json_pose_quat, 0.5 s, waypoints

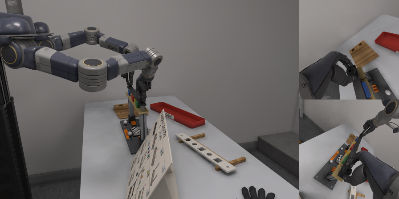R 551 -86 1025, 1 0 -100, -10 100 0, 30, tips 14 23 125, 24 68 126, 7 68 126, -10 43 56, -22 42 51. L 547 263 1026, -1 0 -100, 9 -100 0, 29, tips 16 -24 125, 24 -66 126, 6 -69 125, -10 -43 56, -22 -42 51. Base. Camera 334 -1144 1340, 22 93 -29, 97 -24 -2
{"right": {"position": [0.551, -0.086, 1.025], "rotation": [0.004, -0.050, 0.999, 0.001], "gripper": 0.030, "thumb": [0.014, 0.023, 0.125], "index": [0.024, 0.068, 0.126], "middle": [0.007, 0.068, 0.126], "ring": [-0.010, 0.043, 0.056], "little": [-0.022, 0.042, 0.051]}, "left": {"position": [0.547, 0.263, 1.026], "rotation": [0.002, -0.999, -0.046, 0.002], "gripper": 0.029, "thumb": [0.016, -0.024, 0.125], "index": [0.024, -0.066, 0.126], "middle": [0.006, -0.069, 0.125], "ring": [-0.010, -0.043, 0.056], "little": [-0.022, -0.042, 0.051]}, "base": [0.000, 0.000, 0.000]}

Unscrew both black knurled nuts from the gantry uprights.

{"right": {"position": [0.550, -0.087, 1.024], "rotation": [0.008, 0.324, 0.946, 0.001], "gripper": 0.045, "thumb": [0.015, 0.016, 0.125], "index": [0.024, 0.075, 0.125], "middle": [0.007, 0.077, 0.126], "ring": [-0.010, 0.042, 0.061], "little": [-0.021, 0.040, 0.056]}, "left": {"position": [0.546, 0.264, 1.027], "rotation": [0.004, -0.946, 0.325, 0.004], "gripper": 0.046, "thumb": [0.015, -0.016, 0.125], "index": [0.024, -0.077, 0.126], "middle": [0.006, -0.076, 0.125], "ring": [-0.010, -0.042, 0.060], "little": [-0.022, -0.040, 0.055]}}
